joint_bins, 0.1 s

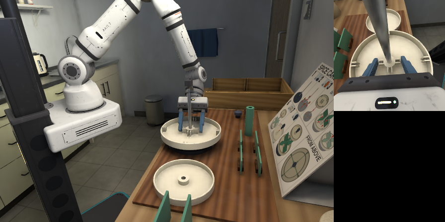R joints 41 44 116 -56 54 -24, 281 -386 69, -60 -37 -71, -53 85 0, 66. Torso joints 528. Base. Camera -226 -860 428, 60 71 -38, 74 -67 -8

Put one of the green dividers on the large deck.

126 125 128 131 130 125 152 128 128 128 128
